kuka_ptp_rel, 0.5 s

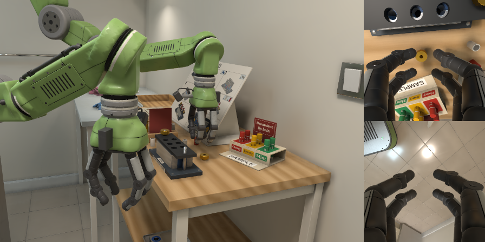R joints 11 15 4 98 108 162 109, 494 -276 74, 0 0 -100, 98 -21 0, 28, tips 18 -22 147, 18 22 147, -18 22 147, -18 -22 147. L joints -10 29 23 49 136 126 79, 615 103 71, 0 0 -100, -39 92 0, 25, tips 18 20 146, 18 -20 146, -18 -21 146, -18 20 147. Torso joints 821. Base. Camera 649 -741 346, -11 96 -26, 99 12 4

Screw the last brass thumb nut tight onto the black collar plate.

R: PTP_REL {A1 0.00, A2 -0.06, A3 0.04, A4 0.05, A5 -0.05, A6 0.06, A7 -0.05}
R: GRIP(28.4)
L: PTP_REL {A1 0.01, A2 6.18, A3 -8.75, A4 -2.35, A5 4.36, A6 -7.46, A7 30.00}
L: GRIP(24.3)
